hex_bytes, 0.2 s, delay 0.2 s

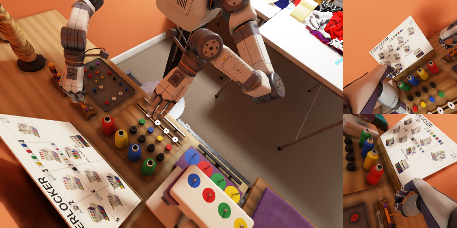R -228 652 418, 0 100 1, -4 1 -100, 5, tips 15 36 125, 24 56 126, 7 57 125, -10 42 58, -22 41 52. L 75 477 321, 0 100 0, 67 0 75, 96, tips 15 12 123, 21 -106 124, 4 -106 125, -13 -107 122, -28 -104 102. Base. Camera 1550, 19 85 50, 98 -22 0

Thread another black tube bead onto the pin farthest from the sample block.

7FF80181D800800800FFF800800800800800800800800800800800800800800800800800800800800800000800800800800800800800800800800800800800800800800800800
